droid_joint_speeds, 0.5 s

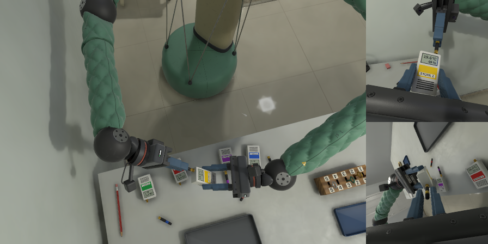R joints 65 -16 -57 54 93 -76 -157, 763 486 207, -39 71 -59, 35 -48 -81, 16. L joints 33 85 -55 98 5 35 -127, 735 559 163, 65 -74 -17, -75 -61 -25, 44. Torso joints 648. Camera 845 560 923, -25 -21 -95, -65 76 0

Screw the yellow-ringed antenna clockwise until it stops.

[0.01, -0.01, 0.00, -0.01, 0.00, -0.02, -0.09, 1.00, 0.00, 0.00, 0.00, 0.00, 0.00, 0.00, 0.00, 0.69, 0.000]
